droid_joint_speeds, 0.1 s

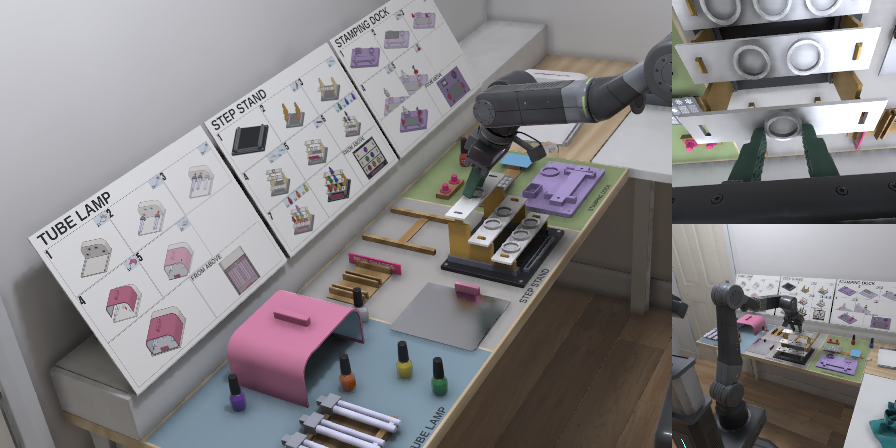R joints 14 22 81 4 53 -9, 575 -180 139, 40 -4 -92, 11 99 0, 35. Torso joints 283. Base. Camera -8 1401 1063, 43 -75 -50, -89 -43 -12

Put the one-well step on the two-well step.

[-0.01, 0.01, 0.03, 0.00, -0.04, 0.01, 0.77, 0.000, 0.000, 0.000, 0.00]
